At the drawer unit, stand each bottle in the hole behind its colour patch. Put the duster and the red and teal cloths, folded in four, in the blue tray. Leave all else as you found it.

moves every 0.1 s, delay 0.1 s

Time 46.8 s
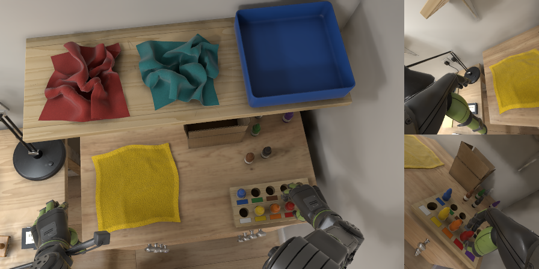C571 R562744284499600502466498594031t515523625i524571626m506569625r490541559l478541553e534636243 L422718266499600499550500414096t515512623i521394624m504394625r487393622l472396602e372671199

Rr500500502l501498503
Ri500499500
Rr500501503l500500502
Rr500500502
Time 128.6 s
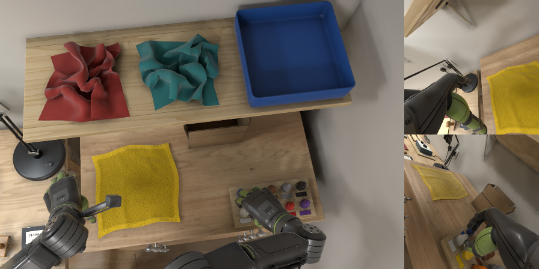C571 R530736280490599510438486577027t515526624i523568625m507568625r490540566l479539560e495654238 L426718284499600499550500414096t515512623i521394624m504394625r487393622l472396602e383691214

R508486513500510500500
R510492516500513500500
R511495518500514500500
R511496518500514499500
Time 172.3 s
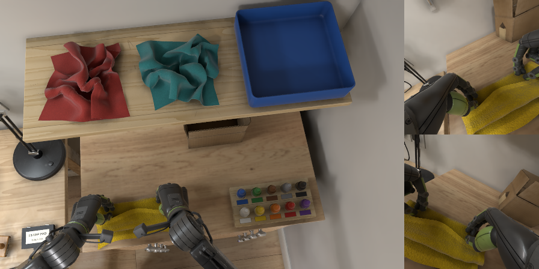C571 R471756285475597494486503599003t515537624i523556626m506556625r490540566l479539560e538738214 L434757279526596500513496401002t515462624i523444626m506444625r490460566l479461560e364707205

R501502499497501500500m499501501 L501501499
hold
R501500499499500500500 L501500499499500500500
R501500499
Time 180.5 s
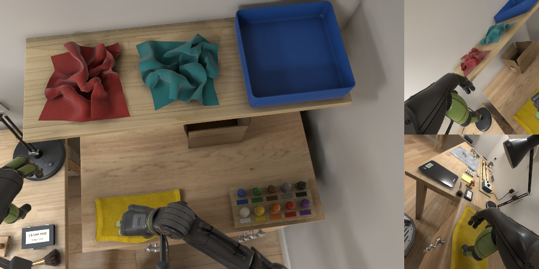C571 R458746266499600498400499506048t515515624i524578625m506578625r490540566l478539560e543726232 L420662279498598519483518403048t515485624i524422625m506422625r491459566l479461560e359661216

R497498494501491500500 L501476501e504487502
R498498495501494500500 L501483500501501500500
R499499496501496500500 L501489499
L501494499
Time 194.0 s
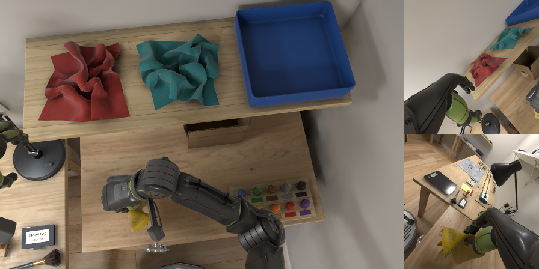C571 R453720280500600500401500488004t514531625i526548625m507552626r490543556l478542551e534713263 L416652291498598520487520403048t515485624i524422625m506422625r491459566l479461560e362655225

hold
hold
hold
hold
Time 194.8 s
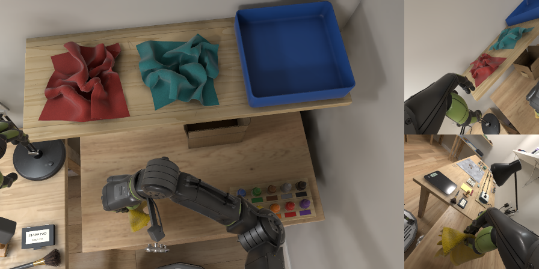C571 R453720280500600500401500488004t514531625i526548625m507552626r490543556l478542551e534713263 L416652291498598520487520403048t515485624i524422625m506422625r491459566l479461560e362655225

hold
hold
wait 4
R505495499501502500500
R509490500502504501500
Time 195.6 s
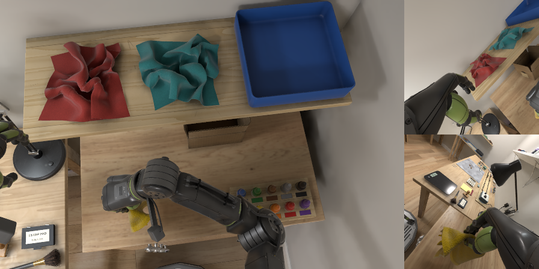C571 R453720280500600500401500488004t514531625i526548625m507552626r490543556l478542551e534713263 L416652291498598520487520403048t515485624i524422625m506422625r491459566l479461560e362655225

R514484502502507501500
R519479502502509501500
R525472504503512502500
R530468504504514502500
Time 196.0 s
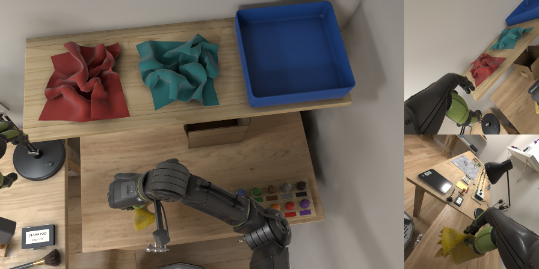C571 R458714281499600503400499498004t514531625i526548625m507552626r490543556l478542551e538711263 L416652291498598520487520403048t515485624i524422625m506422625r491459566l479461560e362655225

R532465505505515502500
R533464505505515502500e523481505
R533463505504516502500e528475505
R533463505504516502500e532469504
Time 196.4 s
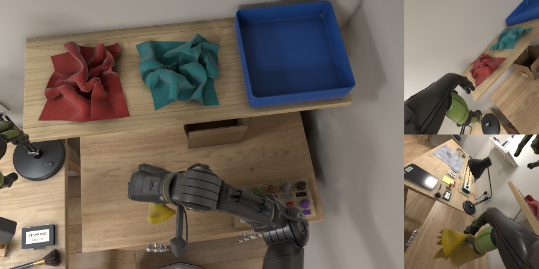C571 R472699284497599510402495520003t513531625i526548625m507552626r490543556l478542551e548705265 L417652291498598520487520403048t515485624i524422625m506422625r491459566l479461560e362655225

R532464506504516502500i493486493e532468502
R533464506504516502500e532467499
R533463506505516503500e531467496
R532463506505515503500i494485493
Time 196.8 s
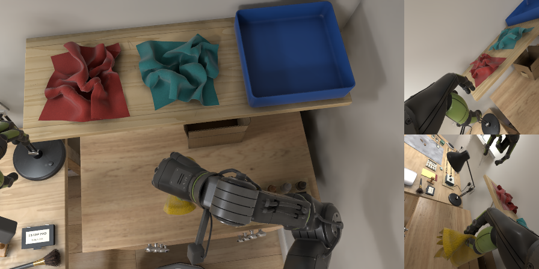C571 R486684287497598517410490543003t511532625i524548625m507552626r490543556l478542551e562691266 L417652291498598520487520403048t515485624i524422625m506422625r491459566l479461560e362655225

R532463507505515504500e524474492
R533462508505514506500t508535486e528474487
R533462508505514506500
R533463509505514506500
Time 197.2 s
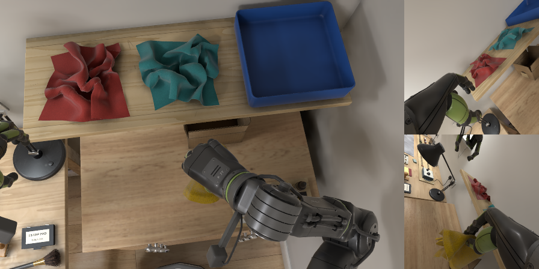C571 R500667291495597526423480561003t510532625i524547625m507552626r490543556l478542551e574679262 L417652291498598520487520403048t515485624i524422625m506422625r491459566l479461560e362655225

R532462509506514506500
R531462509506514506500m498483490
R531462509505514506500e513480490
R532462509505514506500e516478487
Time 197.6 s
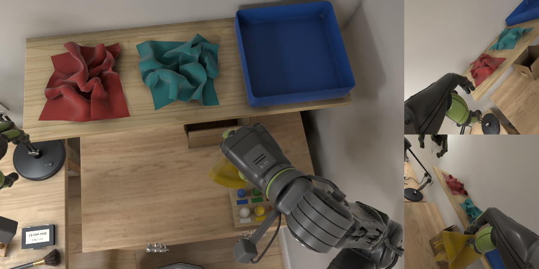C571 R514651296492594535440468573003t509532625i524547625m507553626r490543556l478542551e580672258 L417652291497598520487520403048t515485624i524422625m506422625r491459566l479461560e362655225

R533462508506514506500
R532463509506514506500
R529466512506514506500
R526469516506514505500m498482490
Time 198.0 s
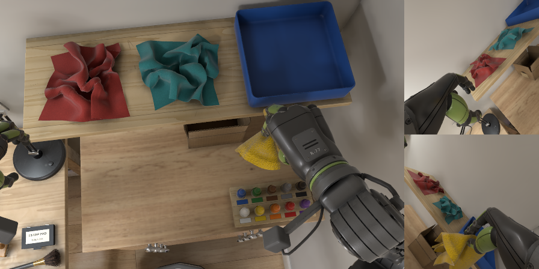C571 R529635301492590543459457581002t508532624i524547624m506553627r490543556l478542551e585664254 L417652291497598520487520403048t515485624i524422625m506422625r491459566l479461560e362655225

R524474523505511505500
R521479529503508504500
R517485536503507503500
R514489541503506503500
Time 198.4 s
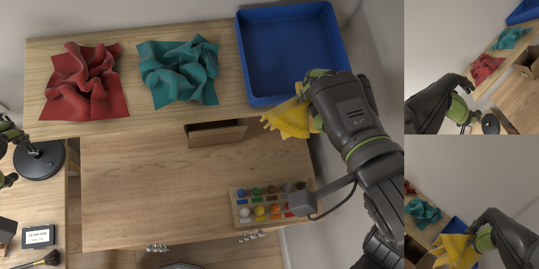C571 R540624311493586550477450583002t507533624i524546624m508553627r490543556l478542551e583660255 L417652291497598520487520403048t515485624i524422625m506422625r491459566l479461560e362655225

R511493545503505503500
R509497546503505503500t511534486
R505501546502504502500
R502504546502503501500
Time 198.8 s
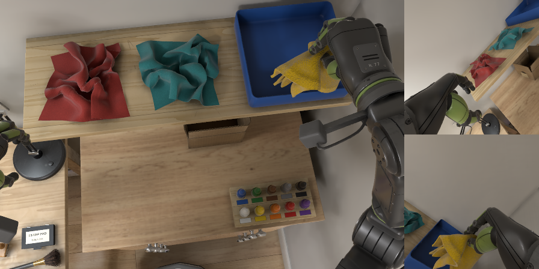C571 R545621331493585553486447583001t506533624i524546624m508553627r490543556l478542551e578659259 L417652291497598520487520403048t515485624i524422625m506422625r491459566l479461560e362655225

R498508547
R495512545
R493513543501500500500
R493512540
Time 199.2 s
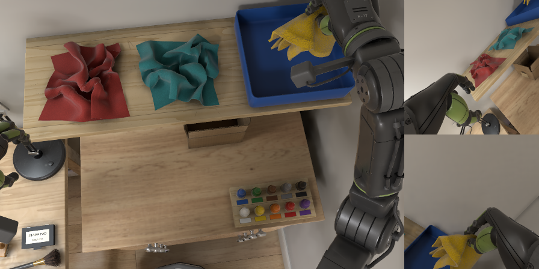C571 R546625352493584554489446583001t506533624i524546624m508553627r490543556l478542551e570658265 L417652291497598520487520403048t515485624i524422625m506422625r491459566l479461560e362655225

R493510533
R494508525
R496505516
R497503510
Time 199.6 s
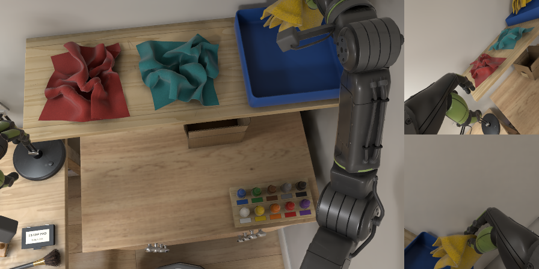C571 R544630367493584553489446583001t506533624i524546624m508553627r490543556l478542551e562657269 L417652291497598520487520403048t515485624i524422625m506422625r491459566l479461560e362654225

R498501504
R499499500
hold
hold
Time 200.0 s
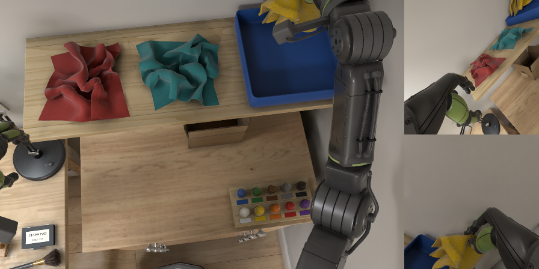C571 R543632370493584554489445583001t506533624i524546624m508553627r490543556l478542551e560656270 L417652291497598520487520403048t515485624i524422625m506422625r491459566l479461560e362654225

hold
hold
hold
R498499498
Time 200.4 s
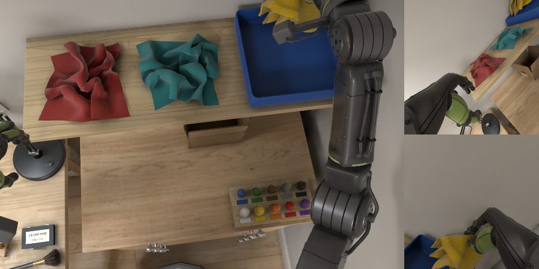C571 R543631370493584554489445583001t506533624i524546624m508553627r490543556l478542551e560656270 L417652291497598520487520403048t515485624i524422625m506422625r491459566l479461560e362654225

hold
R498498498
hold
hold
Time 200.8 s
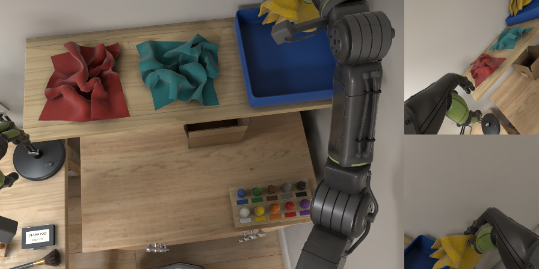C571 R543631370493584554489445583001t506533624i524546624m508553627r490543556l478542551e560656270 L417652291497598520487520403048t515485624i524422625m506422625r491459566l479461560e362654225

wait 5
R499499498501500500500
R499500499502500500500
R499500500503500501500
R499500501505500501500
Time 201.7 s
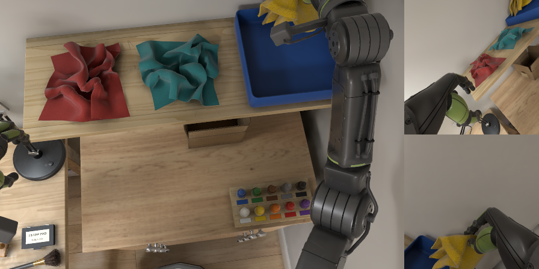C571 R542632371493583556489444582001t506533624i524546624m508553627r490543556l478542551e560657270 L417652291497598520487520403048t515485624i524422625m506422625r491459566l479461560e362654225

R499501502506500501500
R499502504507500501500
R499502504508500501500
R499503504508500501500
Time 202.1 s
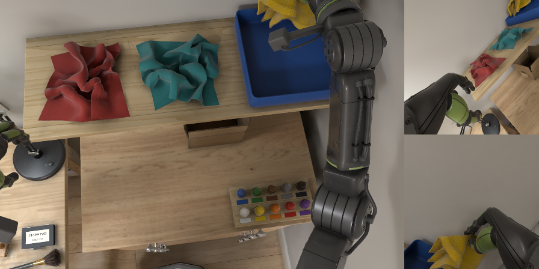C571 R542633373492577563490436577001t506533624i524546624m508554627r490543556l478542551e562661270 L417652291497598520487520403048t515485624i524422625m506422625r491459566l479461560e362654225

R499502504508500501500
R499503503508500501500
R499506500507500501500
R499511497505500501500
